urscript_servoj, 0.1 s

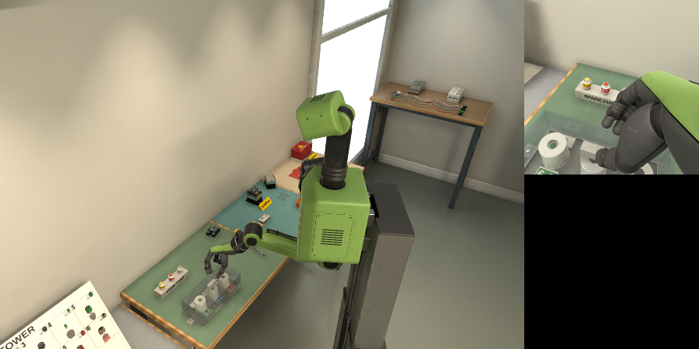R joints -17 0 126 -65 38, 420 -137 129, 22 37 -90, 87 -50 1, 26, tips 15 26 125, 24 67 125, 6 67 125, -10 41 66. Torso joints 874. Base. Camera 173 890 1219, 6 -84 -53, -100 -8 2
servoj([-0.2881, -0.0014, 2.1916, -1.1308, 0.6693])
rq_move(187)
set_thumb([0.015, 0.026, 0.125])
set_index([0.024, 0.067, 0.125])
set_middle([0.006, 0.067, 0.125])
set_ring([-0.010, 0.041, 0.066])
set_torso([0.874])
set_base([0.000, 0.000, 0.0000])

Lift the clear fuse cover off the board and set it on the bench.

servoj([-0.2850, -0.0202, 2.1207, -1.0690, 0.6414])
set_thumb([0.015, 0.026, 0.124])
set_base([0.000, 0.000, -0.0002])
